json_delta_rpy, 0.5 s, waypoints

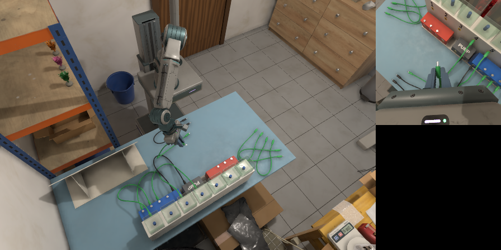R 551 -175 245, 28 29 -91, 71 -70 0, 11. Base. Camera 1020 -444 1266, -45 29 -84, 52 85 2

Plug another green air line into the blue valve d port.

{"arm": {"position": {"x": 57.4, "y": -117.8, "z": -21.0}, "rotation": {"roll": -0.2, "pitch": 0.1, "yaw": -29.1}, "grip": 0.00}}
